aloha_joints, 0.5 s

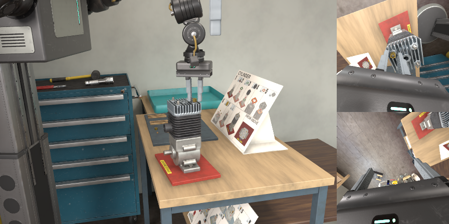R joints 128 25 -129 83 -74 36 141, 585 -293 498, 0 0 -100, 0 100 0, 110. L joints 101 -3 -122 84 -59 14 -103, 529 21 267, 0 0 -100, -98 19 0, 23. Torso joints 916. Base. Camera 567 -980 518, -12 95 -29, 99 12 -4
[1.769, -0.050, -2.125, 1.472, -1.030, 0.248, -1.800, 0.21, 2.228, 0.441, -2.243, 1.445, -1.299, 0.625, 2.459, 1.00, 0.916, 0.000, 0.000, 0.000]

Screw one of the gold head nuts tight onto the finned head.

[1.663, -0.003, -1.932, 1.428, -1.227, 0.142, -0.796, 0.21, 2.228, 0.440, -2.243, 1.444, -1.299, 0.625, 2.458, 1.00, 0.916, 0.000, 0.000, 0.000]
